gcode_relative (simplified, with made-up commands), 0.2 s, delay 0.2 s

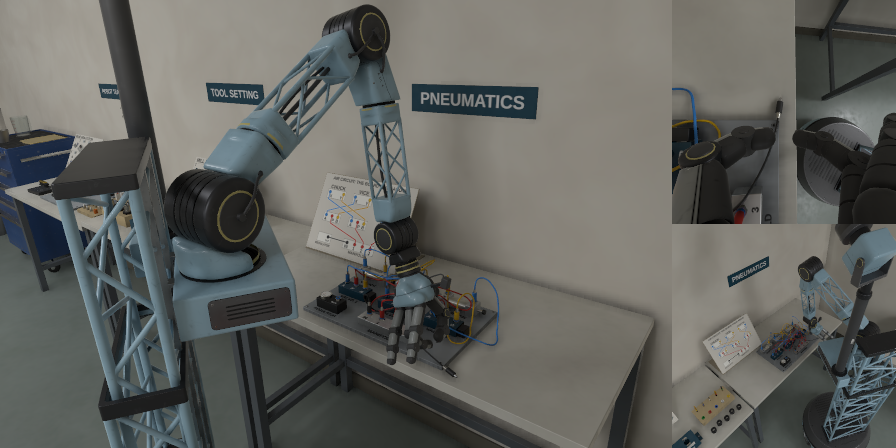R 519 44 73, 16 -44 -88, -86 -50 10, 20, tips 0 -23 158, 30 125 157, 0 21 160, -30 124 157. Camera 58 -880 795, 23 90 -37, 96 -27 -6

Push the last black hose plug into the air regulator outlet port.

G91 G1 X5.9 Y-7.8 Z-8.4 A2.3 B1.0 C-1.4 S20.2
